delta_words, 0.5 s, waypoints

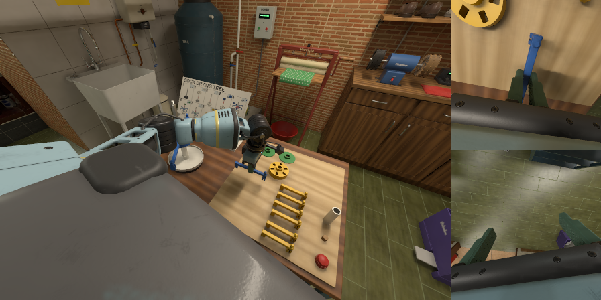R 517 227 -85, 0 100 1, 15 -1 99, 110. L 109 524 438, 1 100 1, -51 1 -86, 11. Base. Head 39 44. Camera 1424, 0 69 72, 100 0 0

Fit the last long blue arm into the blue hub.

R right 0 L left 124 up 98 away 38 tipnear 1 close 11 E500500
